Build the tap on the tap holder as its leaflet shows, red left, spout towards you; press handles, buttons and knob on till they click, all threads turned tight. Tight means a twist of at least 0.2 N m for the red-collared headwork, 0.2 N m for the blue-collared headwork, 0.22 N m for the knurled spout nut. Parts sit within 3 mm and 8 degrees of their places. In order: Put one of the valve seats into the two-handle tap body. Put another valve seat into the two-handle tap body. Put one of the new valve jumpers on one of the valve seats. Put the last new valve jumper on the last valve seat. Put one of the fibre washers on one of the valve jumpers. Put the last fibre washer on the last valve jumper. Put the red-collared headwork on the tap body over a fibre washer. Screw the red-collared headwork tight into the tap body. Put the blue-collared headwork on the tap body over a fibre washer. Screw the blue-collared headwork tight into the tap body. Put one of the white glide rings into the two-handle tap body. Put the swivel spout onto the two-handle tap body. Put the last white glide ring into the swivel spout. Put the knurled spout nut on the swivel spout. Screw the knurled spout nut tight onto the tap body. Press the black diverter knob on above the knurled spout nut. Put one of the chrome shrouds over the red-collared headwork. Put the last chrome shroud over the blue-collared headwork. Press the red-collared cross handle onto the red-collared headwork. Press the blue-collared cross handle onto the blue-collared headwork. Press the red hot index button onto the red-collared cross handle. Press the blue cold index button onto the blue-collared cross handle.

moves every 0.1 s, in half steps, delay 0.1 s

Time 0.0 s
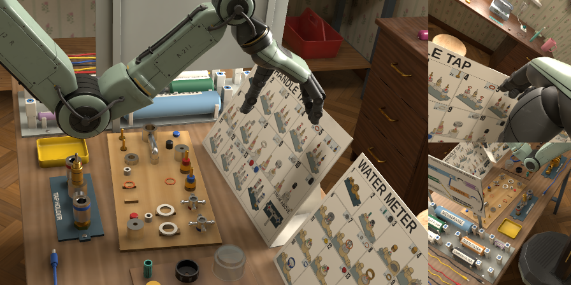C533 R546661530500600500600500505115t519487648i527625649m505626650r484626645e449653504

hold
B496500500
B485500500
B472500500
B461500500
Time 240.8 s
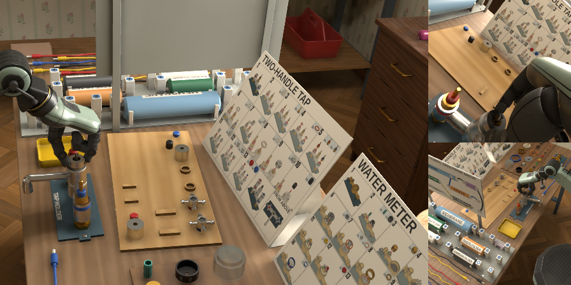C533 R442698526499600500593501536015t519532648i520579650m508554576r487552568e340671483

R499502502498560499500
R499504502500562500500
R499504502500566500500
R499504502499570502500
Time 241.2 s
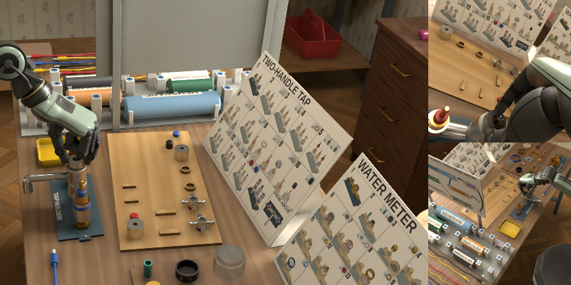C533 R441698526500600500600500491015t519532649i520579650m508554576r487552568e342671482

R501504503499568502500t501508498i501492498
R501504503499562502500t500501500i500499500
Rt500499500i500501500
R502504501497484501500
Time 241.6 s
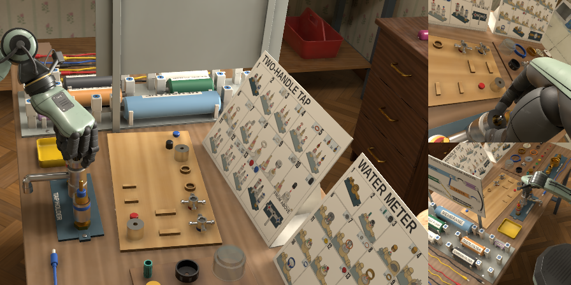C533 R441698526500600501582500443016t518532649i520580650m508554576r487552568e351671488

R501502498498450499500t501499500
R499498497500436500500t501499500i500501500
R498498499500434500500t500498500
R500500500503434499500t500499500
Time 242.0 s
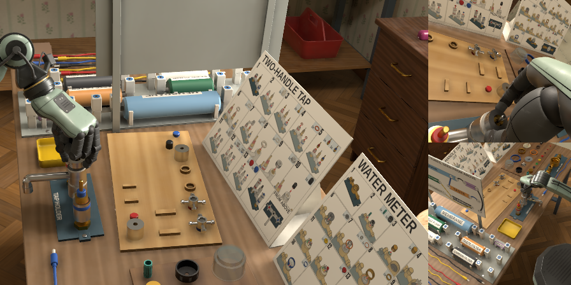C533 R441699526499600499597500475018t519530649i520581650m508554576r487552568e344671483

R502500501503436499500
R500498500501440498500
R498498499501440498500
R500500500503440499500t500499500m500500501r500499501
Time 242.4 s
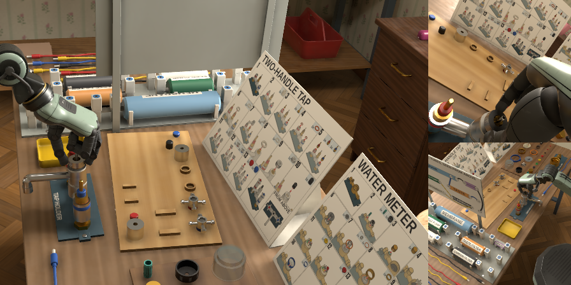C533 R441699526500600499597500523020t519529649i520582650m508554576r487552568e339671482

R503500499502442501500m500499506r500498505
R503500499500442500500i500501500m500498509r500497508
R500500500500442500500t501503500i500499500m500499512r500497511
R500500500500440500500t500506500i500496500
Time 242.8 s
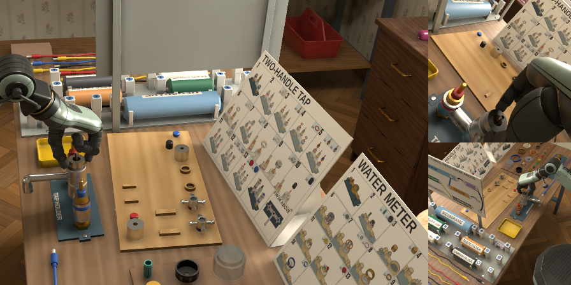C533 R441699526500600500577500564020t519529649i520582650m508552583r487549574e344671485

R500500500500446500500
R502498501502492501500t500500499i500499500
R502500501501540503500t501506499i501496499m500500499r500500499
R498500499499558502500t501513497i501491498m500500496r500500496
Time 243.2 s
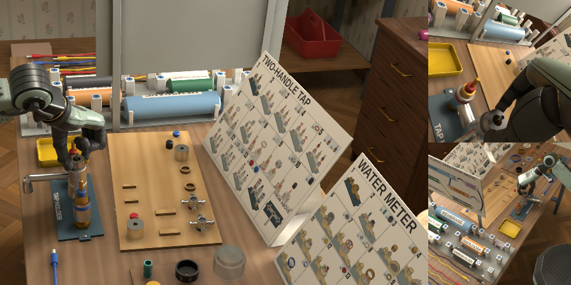C533 R442699526501600500560500580017t519530649i520580650m508552589r487548580e348671486

R497498501500560500500t503518496i502486496
R499498502501560498500t503516496m500500496r500500496
R499498502501560498500t504516496i502485496m500500496r500500496
R499498502498560499500m500500496
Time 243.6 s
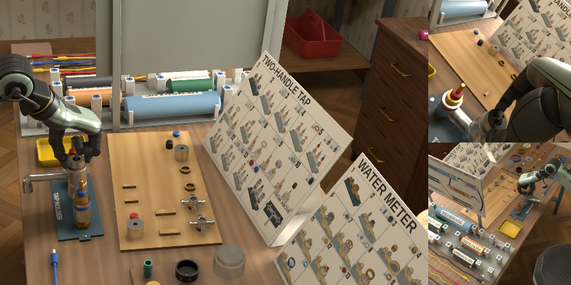C533 R441699526500600500591500541015t518532648i520580650m508552585r487548576e339671482

R499498502498560499500m500500496r500500497
R499498502500562500500m500500496r500501497
R501498503500564500500
R501498503498566499500t504516496m500500496r500501497
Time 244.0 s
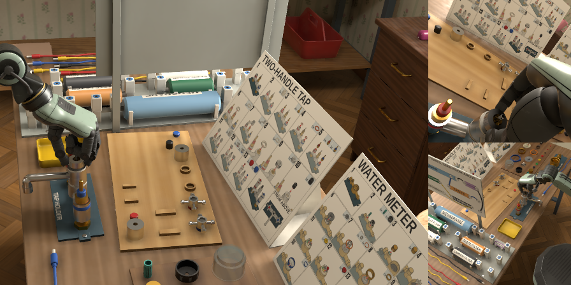C533 R441699526499600500600501496015t518533648i520580650m508552580r487549571e342671482

R501498503498566499500t504515496
R501498503500566500500t502507499i501493499m500500499r500500499
R501498503500564500500t499500500i500499500m500500502r500500502
R501498503498530499500t500499500i500501500
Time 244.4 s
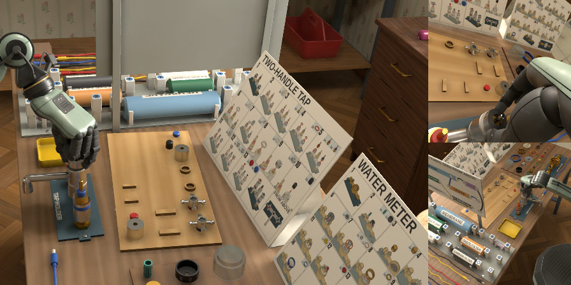C533 R441699526500600501585500448015t518532649i520580650m508552577r487549569e351671488

R501498503498478499500
R500498500500446500500t501499500i500500499
R499498497500436500500i500501500
R501500498500434500500t500499500
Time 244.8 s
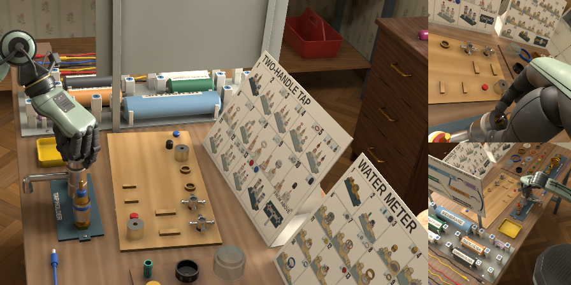C533 R441699526500600500594500465017t518531649i520581650m508552579r487549571e346671484

R500500500500434500500t500498500m500500502r500499501
R500500500501438498500t501499500m500500506r500499504
R500500500503440499500m500500507r500499506
R501500498502440501500m499500506
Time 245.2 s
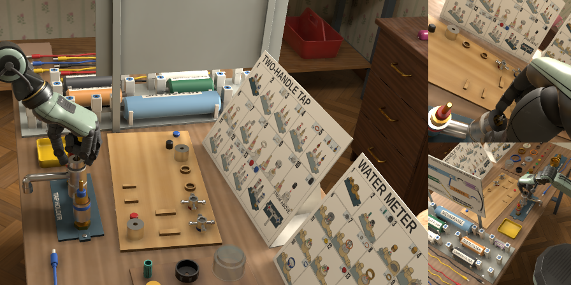C533 R441699526500600499599500514019t518529649i520583650m508552583r487548574e339671482

R501498498501442498500r500500504
R502498501501442498500m500500503
R502500501502442501500t501500500r500500502
R500502500501442503500t501503500i500498500m500501503
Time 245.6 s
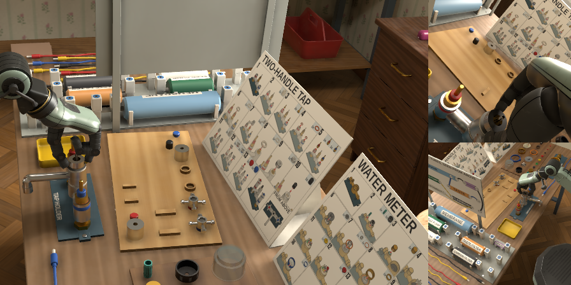C533 R442699526501600500582500557019t519529649i520583650m508552588r487548579e342671484

R500500500500440500500t500505500i500495500
R500500500500454500500t500505500
R501500498499502502500t499500500i500495500
R501500498499544502500t500506499i501495499m500500499
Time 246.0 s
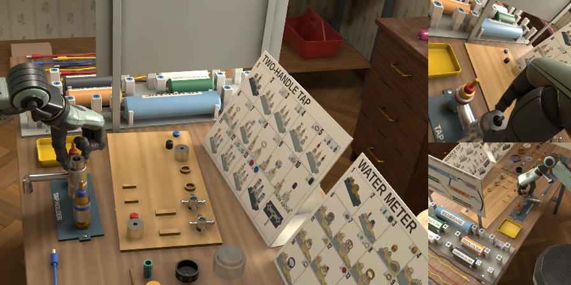C533 R442699526501600500558500582018t520530649i520580650m508553590r487548579e347671486

R500500500500560500500t500512497i501490497m500500496r500501497
R498500499500560500500t502518496i502486496r500500496
R498500499500560500500t502516496m500500496
R500500500501560498500t503516496i502485496m500500496r500500497
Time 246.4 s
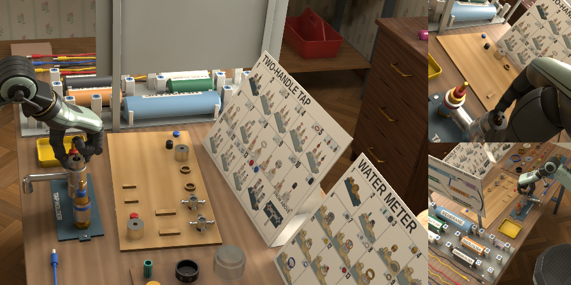C533 R441699526499600500587501549014t518533649i520579650m508553586r487549576e340671483

R500498500499560497500m500500496r500500497
R500498500498560499500m500500496r500500497
R500500500500560500500t503515496m500500496r500501497
R500500500500562500500m500500496r500501497
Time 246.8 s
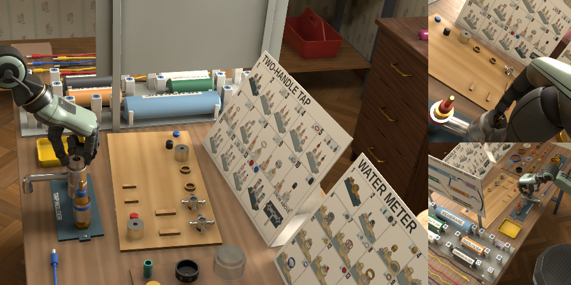C533 R441699526500600500600500505014t518533649i520579650m508553582r487548573e341671481

R500498500500566500500
R499498502499566502500t503513497i502487497m500500498r500500498
R501500503499564502500t501505499i501495499m500501500r500500499
R502498501499562502500t500499500i500500499m500500502r500500501
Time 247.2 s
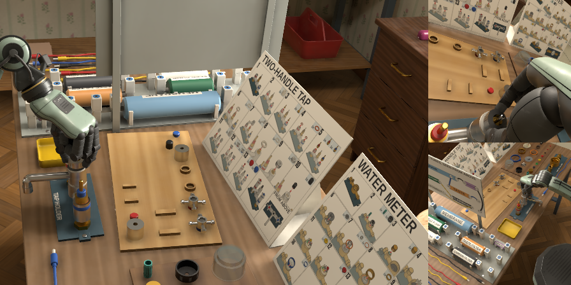C533 R441699526500600501590500456014t518533648i520579650m508553578r487549570e349671486

R500498500499540502500i500501500m500500502r500500502
R499500502497514501500t501500500
Rt501499500i500501500
Rt500498500i499502500
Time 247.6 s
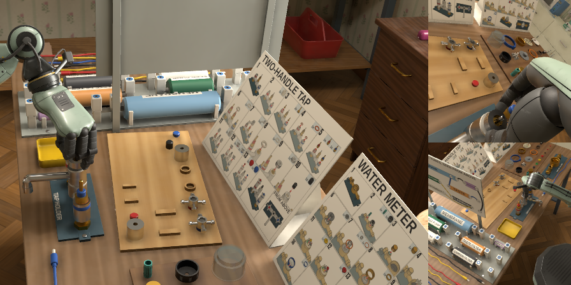C533 R441699526501600500576499435017t518531649i520581650m508553580r487549572e354671490

hold
hold
R500500500502474501500t501499500i500501500m500500503r500499503
R501500498502446501500r500499505
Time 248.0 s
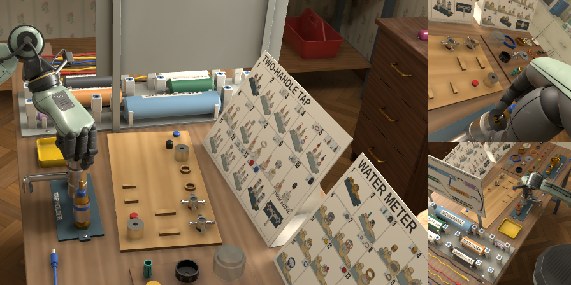C533 R441699526500600500578500438019t518530649i520582650m508553580r487549572e354671490

R499500497500436500500r500499506
R498498499501434498500m500500503r500500505
R500500500501432498500
R502500501501434498500m500500503
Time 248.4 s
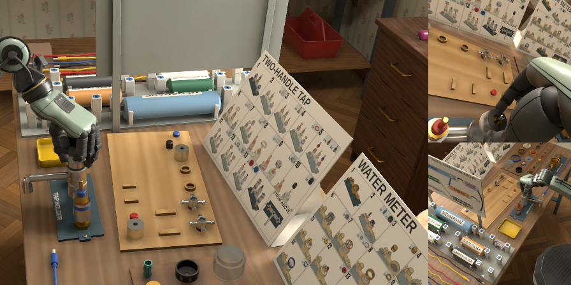C533 R441699526500600500598500482020t519529649i520583650m508553584r487548578e345671483

R502500501501440498500m500500503r500500501
R500500500503440499500
R499500497502440501500m500500503
R501498498500440500500
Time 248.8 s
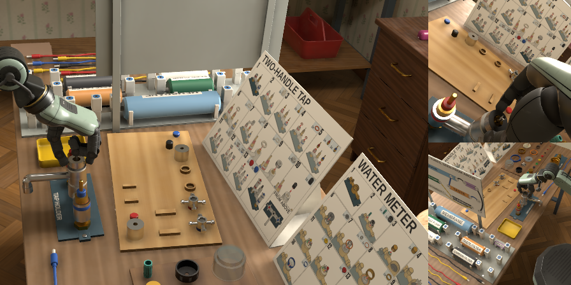C533 R441699526500600500595500530020t519529649i520583650m508553587r487548580e339671482

R502498501501442498500m499500502
R500500500502442501500
R500500500502440501500t500504500i500496500
R500500500500440500500t500505500i500495500m500500501
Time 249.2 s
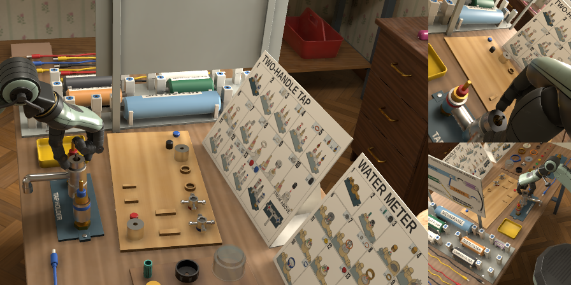C533 R441699526500600500568500573019t519529649i520583650m508553589r487548580e345671485

R501500498500472500500i500495500
R503500499501524503500t500499500i501495500
R500500500499554502500t500503499i500496499
R497500501500560500500t501510498i501491498m500500497r500500497
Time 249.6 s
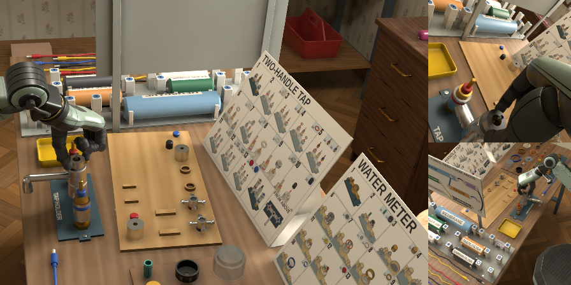C533 R442699526500600500569500573016t519530649i521579651m508552590r487548580e346671486

R498500499501560498500t502516496i502487496m500500496r500500496
R500500500500560500500t502516496i502485496
R500500500498560499500t502516496i502484495m500500496r500500496
R500500500498560499500t503516496i502485496m500500496
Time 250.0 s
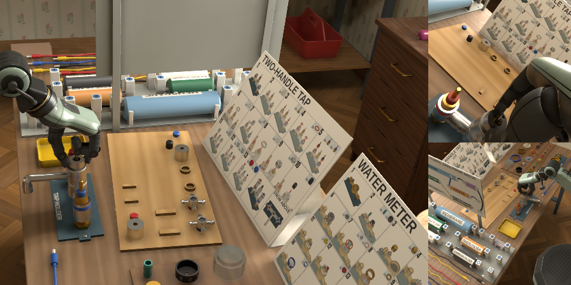C533 R441699526500600500596500529014t519533648i520578650m508553585r487548575e339671482

R500500500500560500500r500500497
R500498500500560500500m500500496r500501497
R500500500498564499500
R499500502498566499500m500500496r500501497
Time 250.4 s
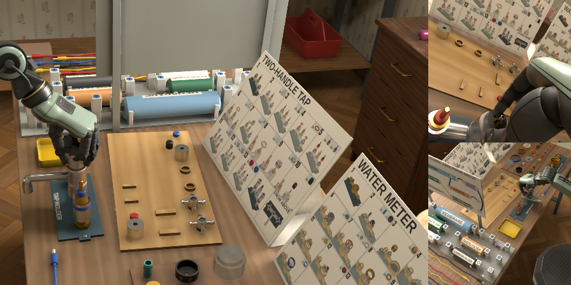C533 R441699526500600500599500488014t519533648i521578650m508553581r487549572e342671482

R499498502500566500500t501510498i501490498m500500499
R499500502499564502500t500502500i500498500m500500501r500500501
R501500503499546502500t500499500i500500499r500499502
R502500501499498502500i500500499m500500502
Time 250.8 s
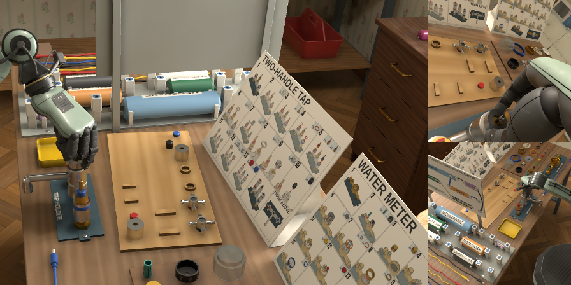C533 R441699526501600500582500443015t518532649i520580651m508553580r487549571e350671487

R500500500499454502500t501499500i500500499
R497500497499436502500t501499500i500501500
R499500497500434500500t501498500i500503501
R500500500501434498500t500498500
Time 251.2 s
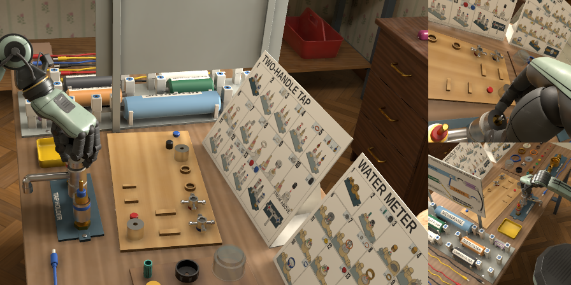C533 R441699526499600500596500472018t519530649i520581650m508553581r487549572e347671484

R499500502501436498500i500502500
R500500500500438500500
R500500500500438500500m500500503r500500503
R500500500503440499500i499500500r500500505
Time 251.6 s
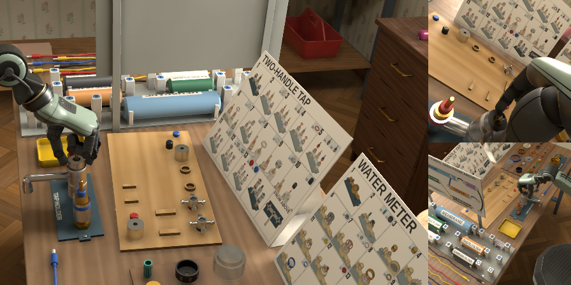C533 R441699526500600499598501521020t519529649i521583650m508553581r487549572e340671482

R500500500502442501500r500500506
R502498501500442500500m500500503r500500505
R502500501500440500500t500501500i500498500m500500506
R501500498502440501500t500505500i500495500r500500502
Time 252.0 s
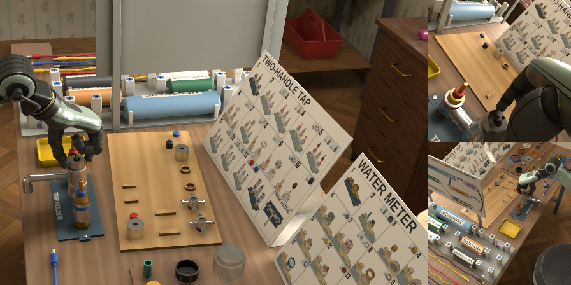C533 R441699526500600499574500567020t519529649i520583650m508552586r487548579e343671485

R501500498502442501500t500502500i501494500
R500500500502482501500t500499500i501494500
R500500500499532502500t500502499i500497499
R498500499499556502500t501510498i501493498m500500498r500500498
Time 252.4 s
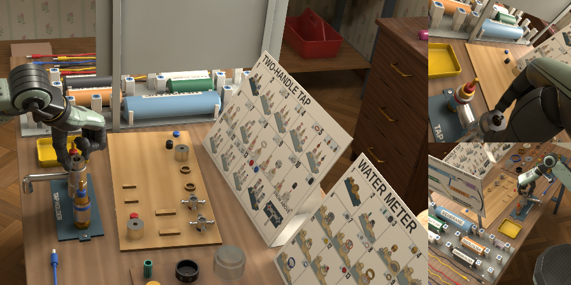C533 R442699526500600500562500579018t519529649i521579651m508553590r487548580e348671486

R498500499500562500500t502515497i502487496m500499496r500500496
R500500500500562500500t502516497i502484496
R500498500500560500500m500500496r500500496
R500498500501560498500m500500496r500500497
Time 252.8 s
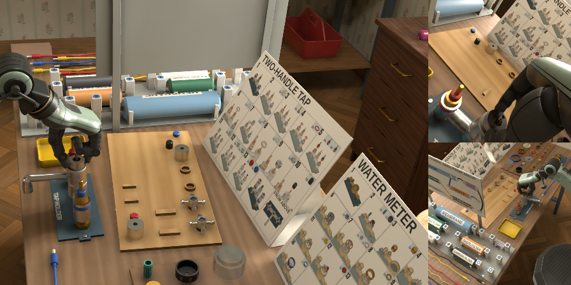C533 R442699526499600500593501538014t519532649i520578650m508552585r487548576e340671483

R498500499499560497500m500500496r500500497
R497500501498560499500m500500496r500500497
R499500502500560500500
R500500500500564500500m500500496r500501497
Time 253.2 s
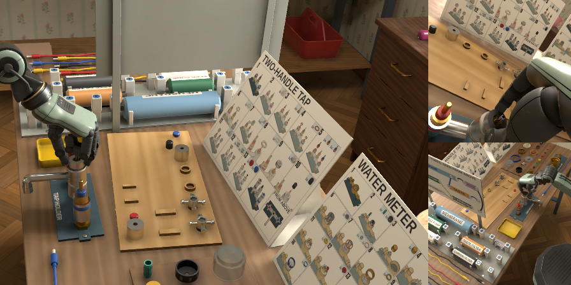C533 R441699526500600500600500492014t519532649i520579650m508552581r487549572e342671481

R500500500499566502500
R499500502499566502500t501508498i502491498m500500499r500500499
R499500502497564501500t500501500i500499500m500500502r500499501
R499500502497538501500t500499500i500501500r500499502
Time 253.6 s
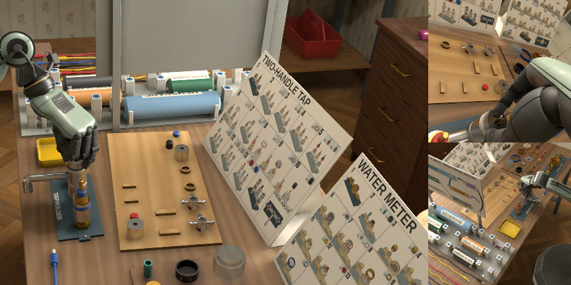C533 R441699526501600500583500444015t519532649i521579651m508552579r487549570e351671488

R501500503499486502500
R500500500499450502500t501499500
R499498497500436500500i500501500
R499500497500432500500t500496500i499503500
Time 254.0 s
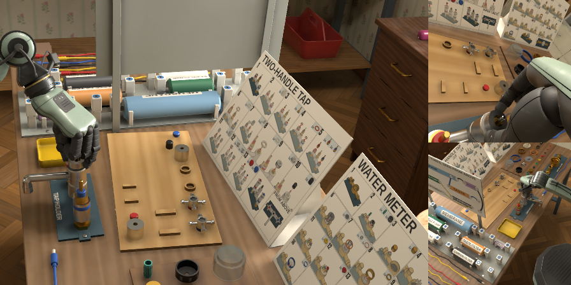C533 R441699526500600500593500462017t519531649i520581651m508552580r487548572e349671486

R500500500500434500500t500497500
R502500501503436499500t500498500i499503500m500500502r500500501
R502500501503438499500t500501500i500501500r500500504
R498500499500440500500m500500503r500500506
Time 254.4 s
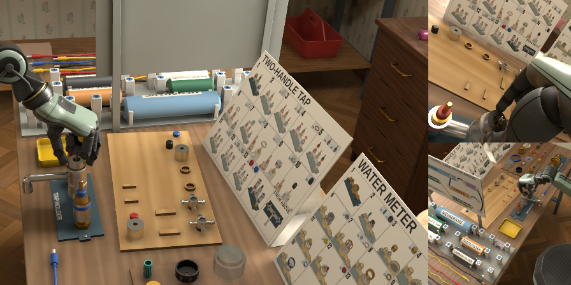C533 R442699526500600500599500517021t519528649i520584651m508552582r487548573e340671482

R500498500501440498500i500499499m500500503
R503498499503440499500r500500504
R501500498502442501500t501500500m500500503
R500502500500442500500t500502500i500498500m499501506
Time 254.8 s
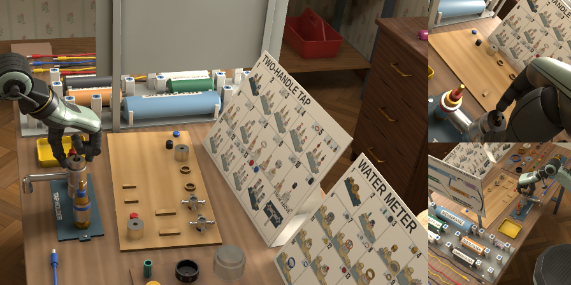C533 R442699526500600500584500555020t519529649i520584650m509552584r487548579e340671484

R502500501500440500500t500505500i500496500
R500500500499442502500t500502500
R500498500502464501500t500500499i500495500m500500501
Ri500495500
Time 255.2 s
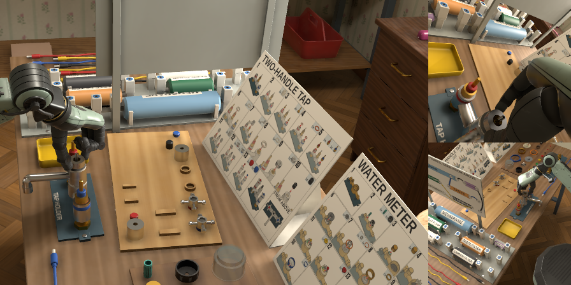C533 R441699526501600500553500585017t519530649i520581650m508553590r487548579e349671486

R500500500499500502500
Rt500505500
Rt501511499i501492498m500500497r500501497
R501502498500504500500t501514497i502487496m500499496r500500496
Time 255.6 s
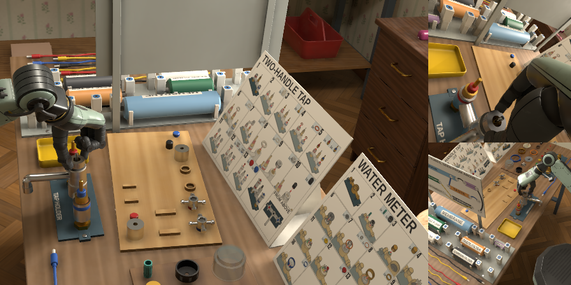C533 R441699526500600500552500586016t519530648i520579650m508552590r487548579e350671486

R500502500500526500500
R500500500500550500500t501513497m500500496r500500497
R498500499500560500500t501514497i502486496m500500496r500500497
R498500499500560500500t502516497i502485496m500500496r500500497
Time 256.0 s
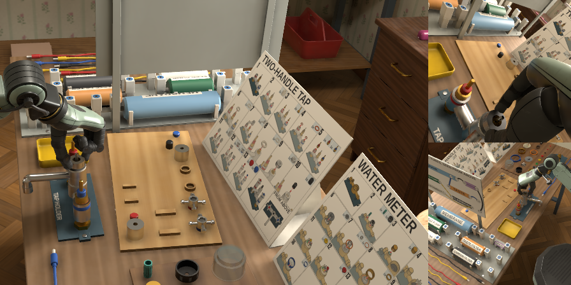C533 R442699526500600500572500570014t519532648i521578650m508552585r487549575e346671486

R500500500501560498500i502484496m500500496r500501497
R500500500501560498500m500500496r500501497
R498500499498560499500m500500496r500501497
R500500500498560499500
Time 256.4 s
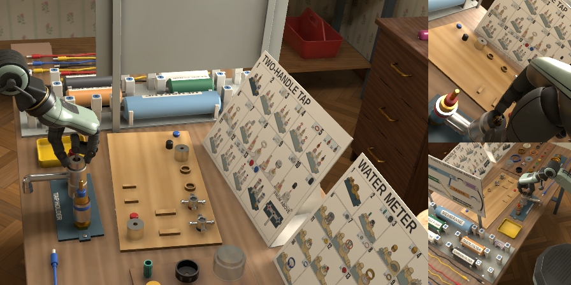C533 R441699526500600500597500524014t519533649i520579650m508552579r487550570e339671482

R500500500500558500500m500501497r500501497
R500500500500560500500
R499502502500564500500
R499502502500566500500t502514496m500501499r500501499
